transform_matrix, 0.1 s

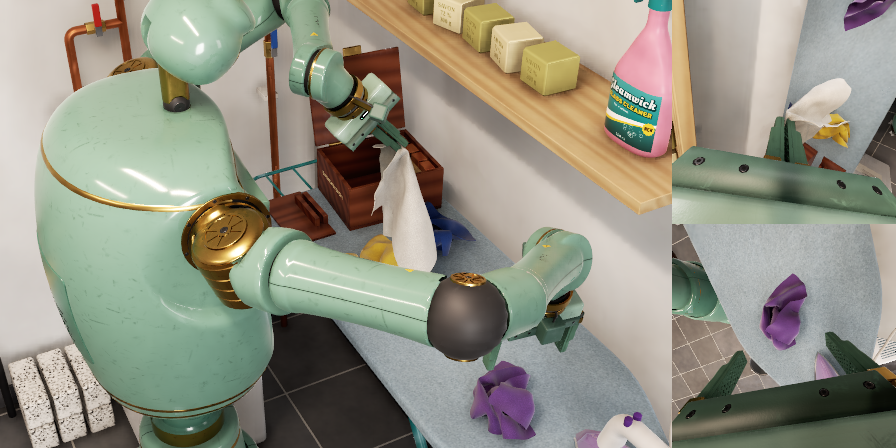R 451 -319 1029, 1 20 -98, 100 -9 -1, 110. L 408 26 1217, 67 -1 -74, -74 -1 -67, 2. Base. Camera -233 -1173 2016, 33 75 -58, 91 -41 -1
right matrix: 0.093 0.996 0.012 0.451 0.975 -0.093 0.199 -0.319 0.200 -0.007 -0.980 1.029; gripper: 0.110
left matrix: 0.000 -0.741 0.672 0.408 -1.000 -0.006 -0.007 0.026 0.010 -0.672 -0.741 1.217; gripper: 0.002
base: 0.000 0.000 0.000

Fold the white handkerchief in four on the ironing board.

right matrix: 0.092 0.996 0.017 0.450 0.971 -0.093 0.221 -0.317 0.221 -0.004 -0.975 1.030
left matrix: 0.013 -0.749 0.663 0.408 -1.000 -0.019 -0.002 0.025 0.014 -0.663 -0.749 1.217; gripper: 0.003
